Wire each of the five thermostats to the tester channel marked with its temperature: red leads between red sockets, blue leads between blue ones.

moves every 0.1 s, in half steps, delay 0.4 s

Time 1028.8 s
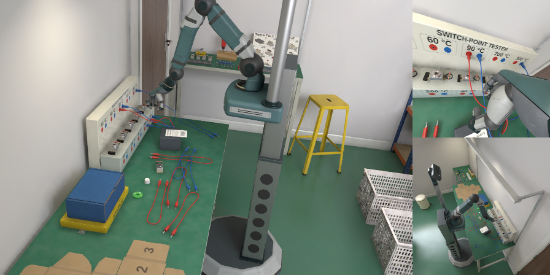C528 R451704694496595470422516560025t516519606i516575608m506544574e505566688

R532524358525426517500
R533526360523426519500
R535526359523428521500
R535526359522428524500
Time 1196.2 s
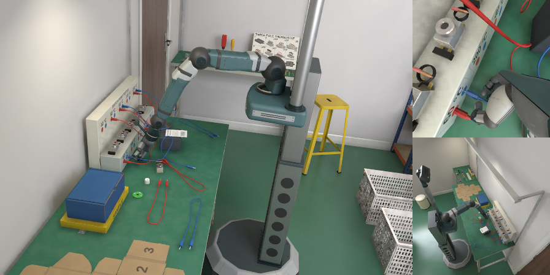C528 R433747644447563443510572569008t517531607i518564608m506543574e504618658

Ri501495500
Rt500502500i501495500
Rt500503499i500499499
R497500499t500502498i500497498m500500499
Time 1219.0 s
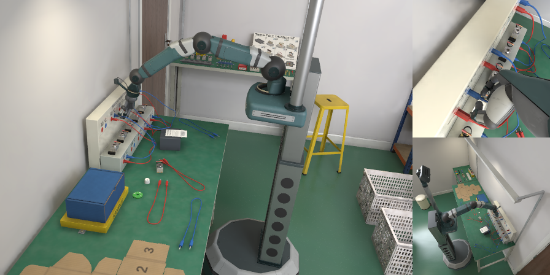C528 R410709678461574445511563577010t517529607i518565607m507544572e506606676

R507500500
R506498499
hold
R500500500
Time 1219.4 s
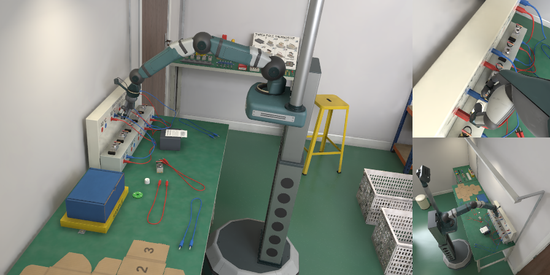C528 R410709678461574445511563577014t517527607i517567608m507543574e506606676

hold
R503498501t500499500i500501500
R513488506
R525476510500502500500
R537462510
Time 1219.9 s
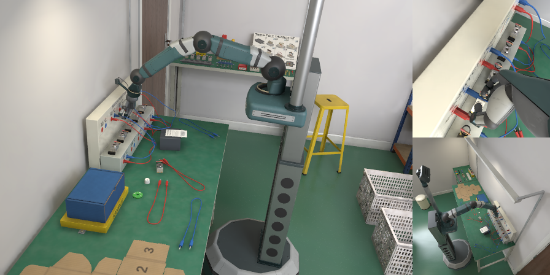C528 R411709678461574445511563577013t517527607i517567608m507543574e506604676

R540450501
R548442482501494502500
R555448459502488503500
R561478424504476507500
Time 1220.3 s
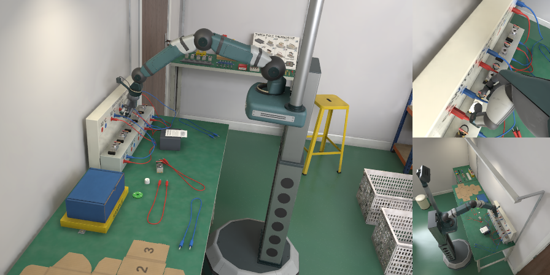C528 R414707679461574445512563577014t517526607i517568608m507543574e507600677

R561514394505468509500
R561534378506462510500
R560536373506458513500
R560534373507456515500
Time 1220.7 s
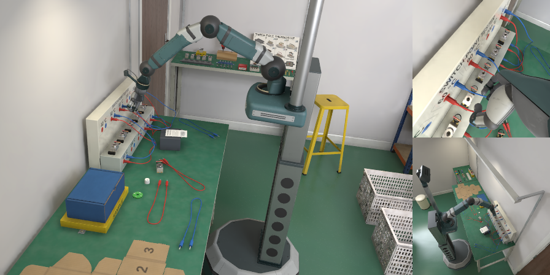C528 R423696675461573445508563577015t517526607i517568608m507543574e514585675

R561534375507456515500
R560534373507454515500
R559534372505454516500
R561534371506452517500
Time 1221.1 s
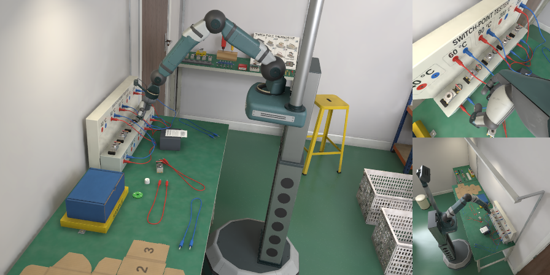C528 R436700652470573439483559579015t517526607i517568608m507543574e517579665

R564534371505452520500
R562534372505452520500
R561534371505452520500
R563534369505450520500
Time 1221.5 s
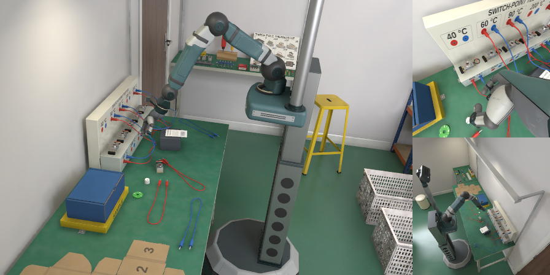C528 R449707627483574434452552571015t517526607i517568608m507543574e519580652

R563534369504452521500
R563534369504452521500
R563534369502454522500
R564534371502456522500
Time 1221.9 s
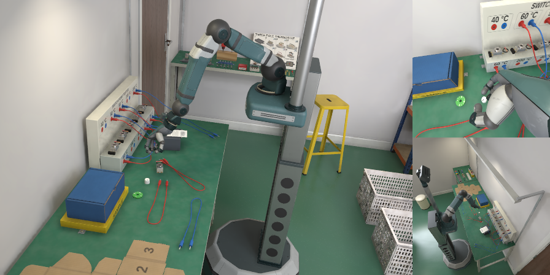C528 R461714602496575434424541551015t517526607i517568608m507543574e520584638

R564534371501456521500
R563534369501458521500
R563534369500460519500
R564534371498462520500
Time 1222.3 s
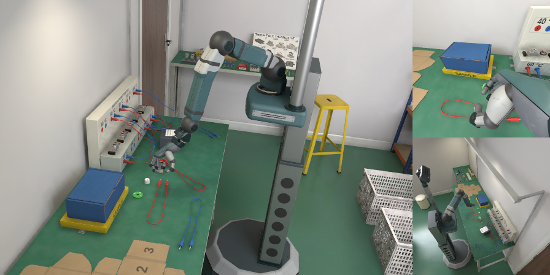C528 R474722576506577437406526523015t517526607i517568608m507543574e524593623

R563534374499464517500
R557538387498470515500
R549542404497476511500
R530552442497486507500
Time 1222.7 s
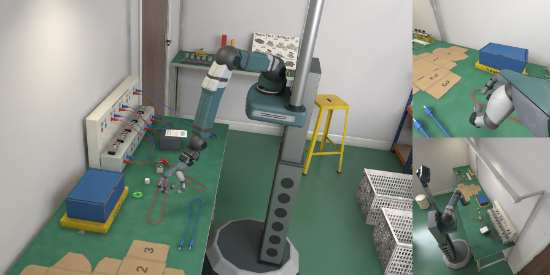C528 R487729550513580441401512494015t517526607i517568608m507543574e531603609

R510556475
R500540496
R500516500500500500500
hold
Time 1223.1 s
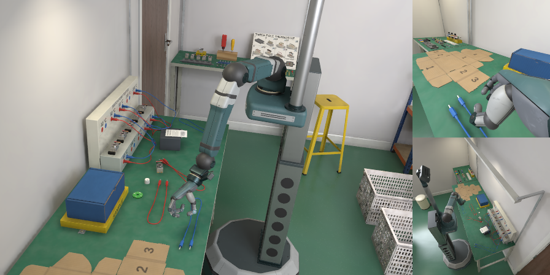C528 R499737528517581444404501472015t517526607i517568608m507543574e539616599

hold
hold
hold
R498498501
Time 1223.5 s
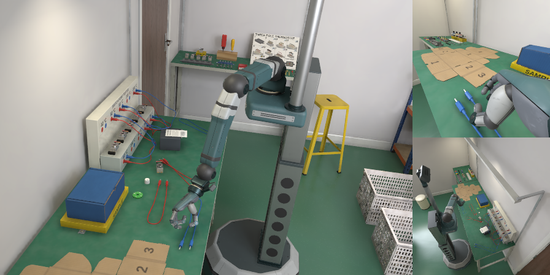C528 R500745524518581444405500470015t517526607i517568608m507543574e540625598

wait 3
R497512483
R493526466500498500500
R494538459
R493538462500498500500
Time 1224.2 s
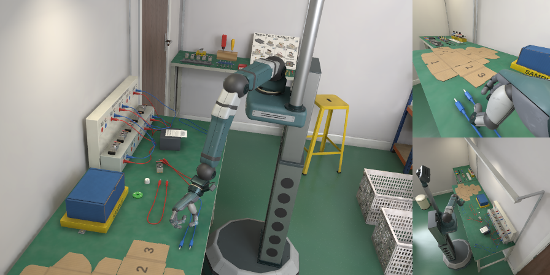C528 R500745525518581444405500470015t517526607i517568608m507543574e540625598

R493534474498498501500
R494530483
R494520483
R494512478500498500500
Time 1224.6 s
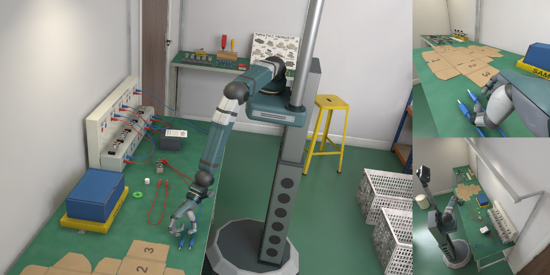C528 R499750518519581445405501469015t517526607i517568608m507543574e541633598

R495508484
hold
R497506499
hold
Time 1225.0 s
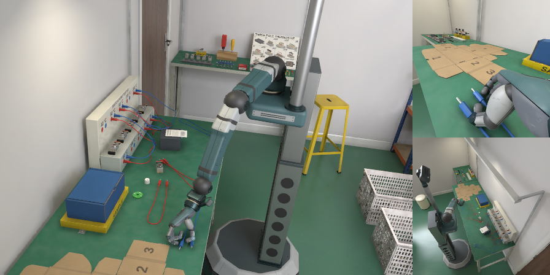C528 R498755513519581444405500468015t517526607i517568608m507543574e542643598

R497506502t501505500i501495500
hold
hold
Ri500495500
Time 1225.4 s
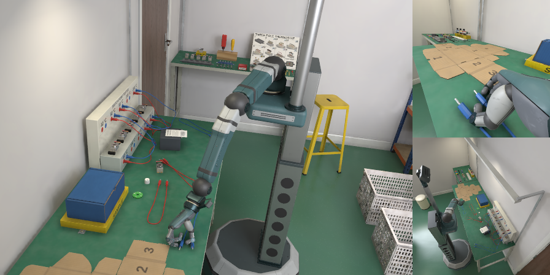C528 R498755512520581445406500467015t517526607i517568608m507543574e543645598

Rt500504499i500495500
Ri500495500
Rt499499499i500495500
Ri500495500
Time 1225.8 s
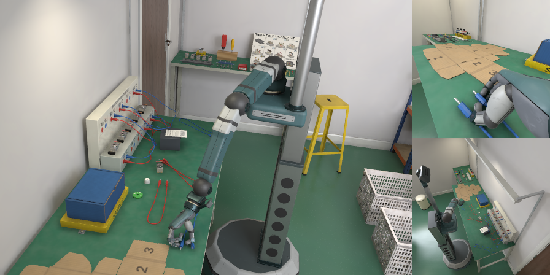C528 R498755512520581445406500467010t518528607i518563608m507543574e543645598

Ri501495500
Ri501495500
Rt499501500i500499499
Rt500504500i501497498m500500499
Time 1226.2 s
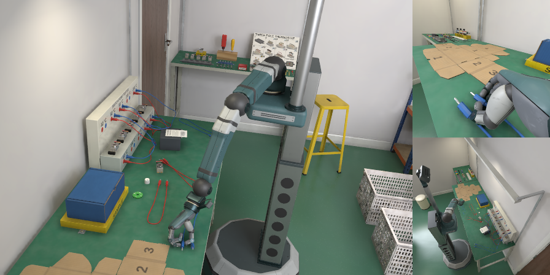C528 R498755512520581445406500467006t518529606i518557608m507543574e543645598

Rt500506499i501495497m500500497
Rt500506498i501494497
R498502501501498502500t500506498m500500497
R498502501513490506500i501493496m500500497
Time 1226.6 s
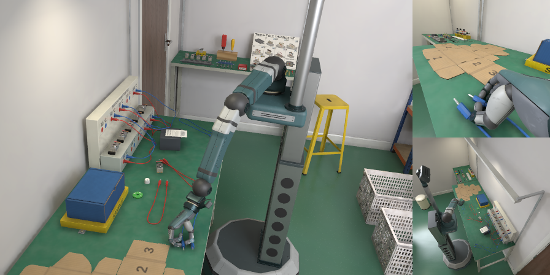C528 R498755512519581444406500467005t518528606i519554609m507543574e543645598

R498500501525480510500m500500497
R498500501534468517500m500500497
R500500500539458521500
R501500497539454525500m500500497
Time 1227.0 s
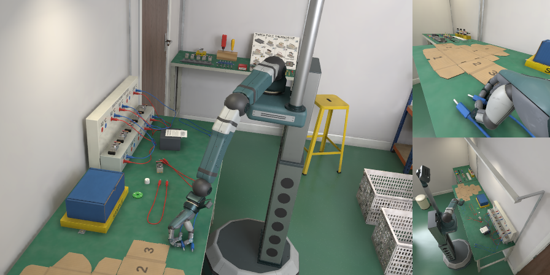C528 R498755512519582445406500466002t518533606i519555609m507544571e543645598

R501500497535452526500
R502500499528458523500
R502500499520466518500m500500497
R500498500511480510500
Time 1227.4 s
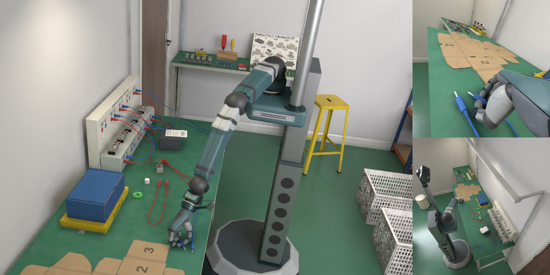C528 R497755513518594472417499445001t519533607i519555608m507544567e543644598

R500496500
R500486500m500501499
R500476500
R500466500
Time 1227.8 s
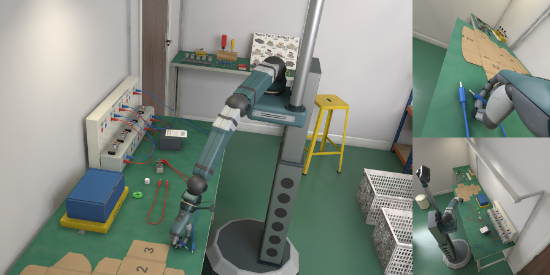C528 R497755513509599493435500424001t519533607i519555608m507544564e544646598

R500464500
R500474500
hold
hold
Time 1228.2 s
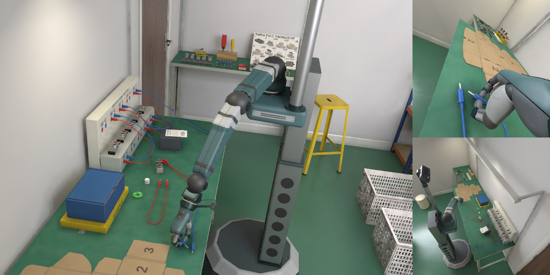C528 R497752513508599493436500423001t519533607i519555608m507545563e544643597

hold
R499492517500502500500t500511494i503486492m500500502
R499482536499506498500t501519487i505479484
R499470555500510496500t502525482i506474479m500500501
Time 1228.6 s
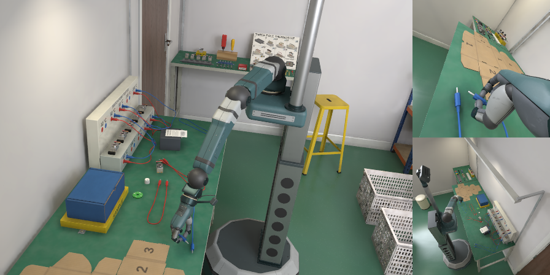C528 R497748513508599493436500423002t519533607i519555608m507545563e543637597

R501466566500514493500
R499458583500522488500t503525482i507474478m500500499
R497452598498528485500
R497446610497534483500
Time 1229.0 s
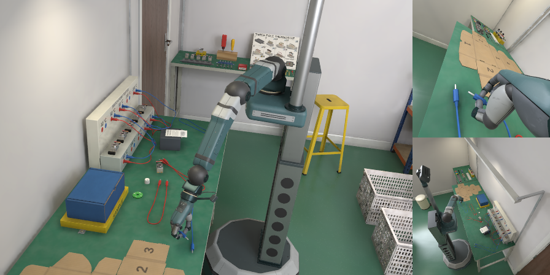C528 R497746518509599493434500425000t518534606i519554608m507545564e542632597

R497446617497538480500
R495446621499542479500
R492450625498546478500
R491454626496550479500
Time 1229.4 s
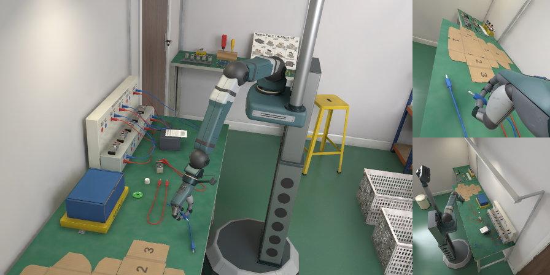C528 R497737535515598489423505437000t519535606i519554608m507545564e539613600

R490460628496552479500
R488464629496554479500
R487468631494558478500
R484474634494560478500
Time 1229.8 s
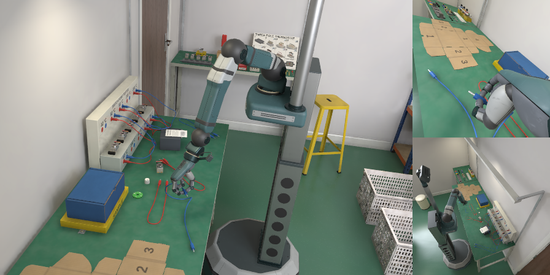C528 R497726559524595480408515463000t519535606i519554608m507545563e535595610

R484478637495562480500
R484480637493564481500
R484482637493566481500
R478484636494568483500
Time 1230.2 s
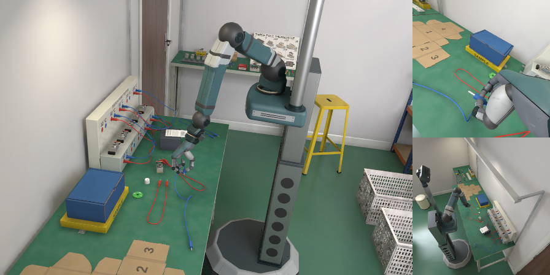C528 R495719584527590465404528499000t519535606i519554608m507545563e532582622

R474488636492568484500
R467492636493568485500
R463494634493566485500
R457500632493564488500
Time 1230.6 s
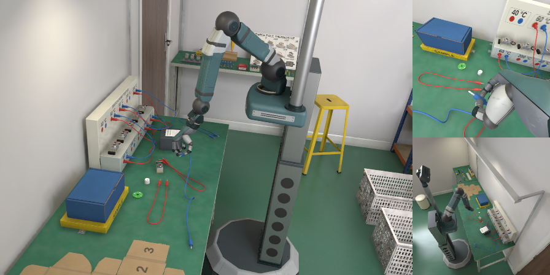C528 R492714610519584450417541538000t519535606i519554608m507545563e528575637

R451502629494562490500
R447506627495558491500
R447506620496552493500
R454508604497540495500
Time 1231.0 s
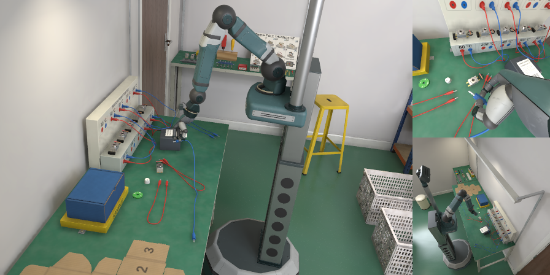C528 R486712636501580440447552568000t519535606i519554608m507545563e525571652

R459506589499530498500
R466504570500520500500
R475502555500512500500
R485500533500506500500
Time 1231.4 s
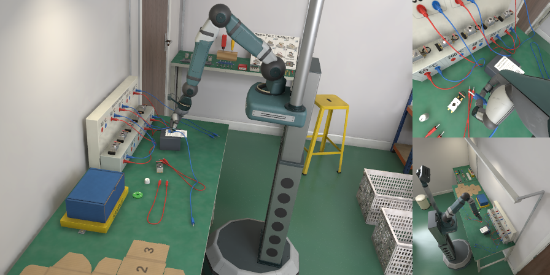C528 R475713659482578440479557580000t519535606i519554608m507545563e522573666

R495500515
hold
hold
R471496513501502497500
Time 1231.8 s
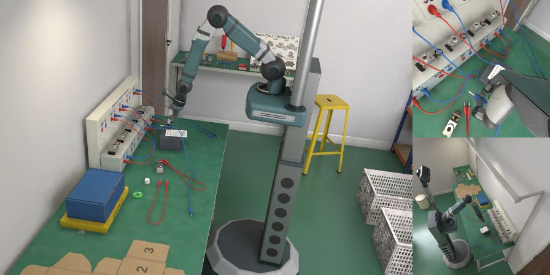C528 R469714672475578442490557581000t519535606i519554608m507545563e520575675

R440494525500504496500
R418492532500504496500
R415492534500504496500
R417500533500504496500
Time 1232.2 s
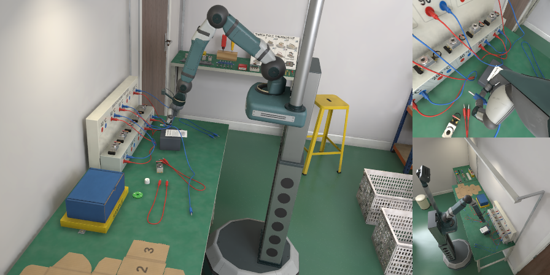C528 R468714673475578442491557581000t519535606i519554608m507545563e520576676

R425512530500504496500
R441534522
R458550516
R480558510
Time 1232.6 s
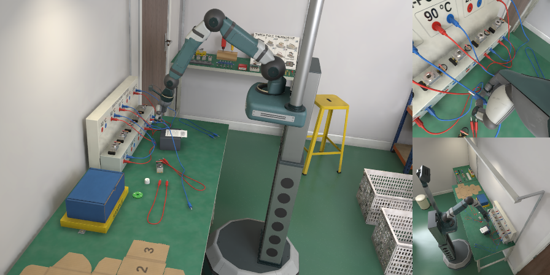C528 R454713678476578443494558581000t519535606i519554608m507545563e517580678

R493558507501502502500
R498556508
R501554513500504500500
R503548528500506500500
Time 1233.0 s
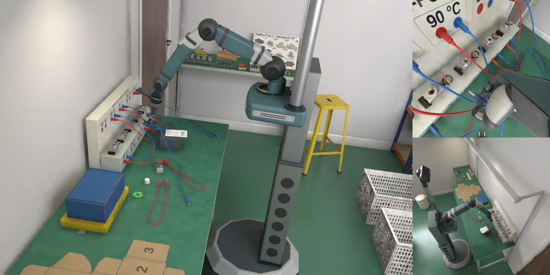C528 R441720683477579443497558581000t519535606i519554608m507545563e511591681

R506540541500508500500
R508532551501510502500
R509526556501510502500
R509524556500510500500
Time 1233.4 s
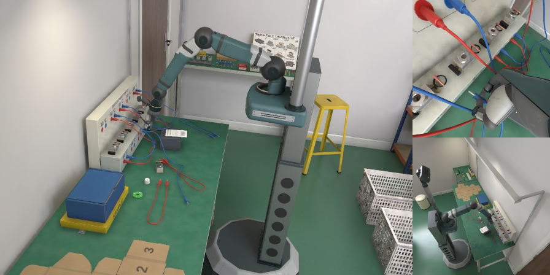C528 R440732685476579443499558581000t519535606i519554608m507545563e508601682

R508524551500510500500
R506526543500510500500
R504528533
R503532520500504500500
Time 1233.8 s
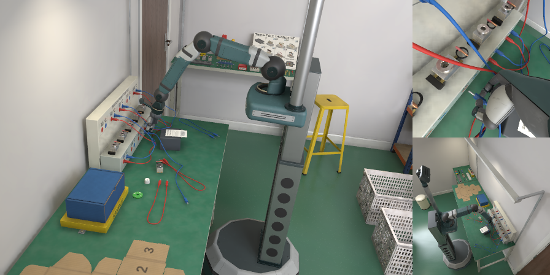C528 R442738696472579445504558581000t519535606i519554608m507545563e507607688

R502532511
R500520504
hold
R500500500
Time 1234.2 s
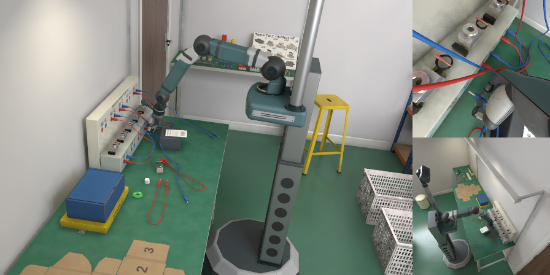C528 R442743704469579446508558581000t519535606i519554608m507545563e507613693

hold
hold
hold
R490500499
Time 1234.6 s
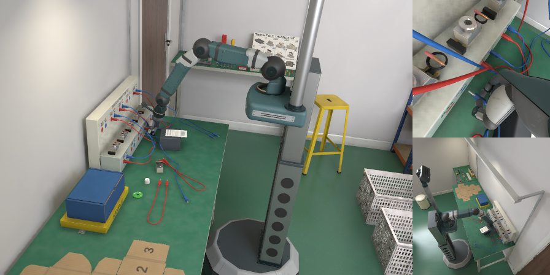C528 R443747704469579447509558581000t519535606i519554608m507545563e507616693

R483500499501498502500
R479500501
R482500502
R482500502
R485500502
hold
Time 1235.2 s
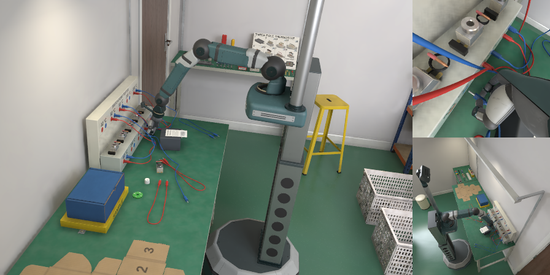C528 R441747704469579447508558581000t519535606i519554608m507545563e507618693

R493498500
R496498500
hold
hold
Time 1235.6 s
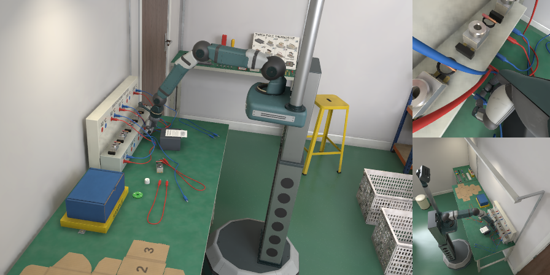C528 R438747705469579447508558581000t519535606i519555608m507545563e507620693

Rt503525483
Rt502519489i505480485m500500502
Rt500506498i501495495m499500506
Rt499496500i499507499m499501508
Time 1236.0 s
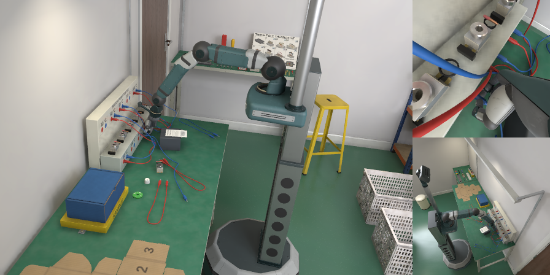C528 R437747705469579447508558581000t519535606i519555608m507545563e507620693

Rt499495501i499509499m500499507
Rt500495500i499509499m500501504
Rm500500502
Rt500499500i500501500m500500502
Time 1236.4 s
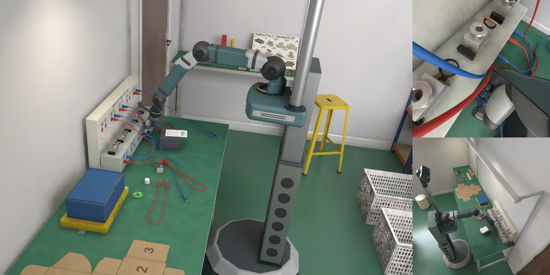C528 R437747705469579447508558581000t518535606i519555609m507544565e507620693

R502500499t500501500
R511502498499502498500t500501500
R518502496499504498500i500499500
R525500494499506498500
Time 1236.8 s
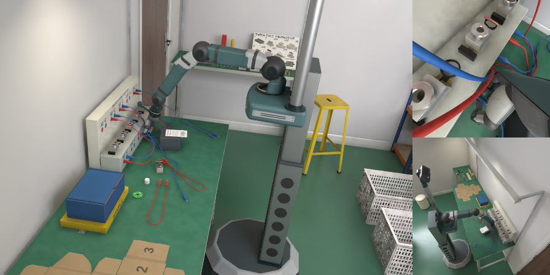C528 R437747705469579447507558581010t518530606i518565607m506545572e507620693

R525500494499504498500
R516502495499502498500
hold
R500500500
